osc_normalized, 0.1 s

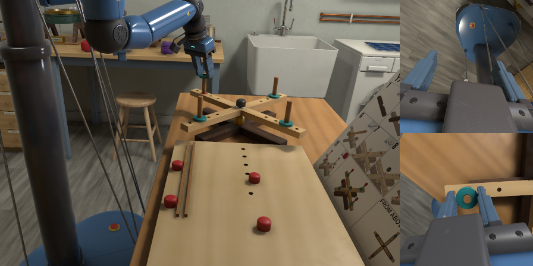R 406 -25 152, 31 15 -94, 42 -91 0, 37. L 165 205 176, 0 0 -100, 0 -100 0, 94. Base. Camera -48 -1035 438, 36 83 -42, 92 -39 3

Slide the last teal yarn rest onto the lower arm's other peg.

[0.002, 0.001, -0.055, 0.000, 0.000, 0.000, 0.42, 0.000, 0.000, 0.000, 0.000, 0.000, 0.000, -1.00, 0.000, 0.000, 0.000]
